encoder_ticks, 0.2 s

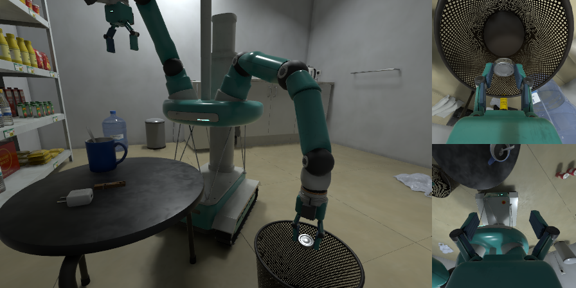R joints -23 27 91 -19 72 31, 475 -94 841, 0 0 -100, 0 -100 0, 96. L joints 47 82 53 -25 33 143, 444 527 312, 0 0 -100, 18 98 0, 43. Torso joints 322. Camera 989 493 709, -88 -41 -25, -42 91 1
1786,2350,3081,1828,2866,2396,96,2583,2980,2651,1758,2422,3673,43,322

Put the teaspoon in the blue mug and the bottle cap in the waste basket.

1786,2349,3081,1828,2866,2396,96,2582,2979,2651,1758,2423,3673,66,322
